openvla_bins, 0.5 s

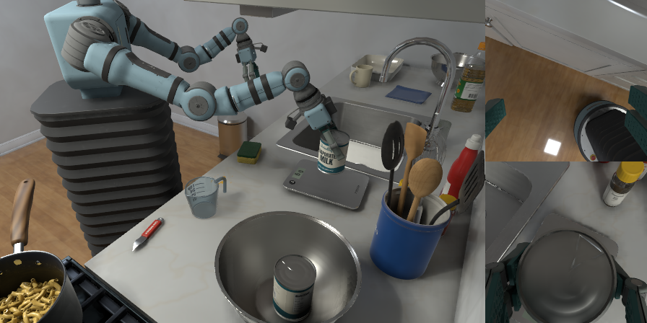R 254 -42 874, 55 71 44, -6 56 -83, 74. L 55 -326 1345, 29 88 38, -24 44 -86, 120. Camera 596, -2 -83 -55

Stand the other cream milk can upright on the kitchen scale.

139 156 147 126 128 128 149 128 128 128 128 128 128 255
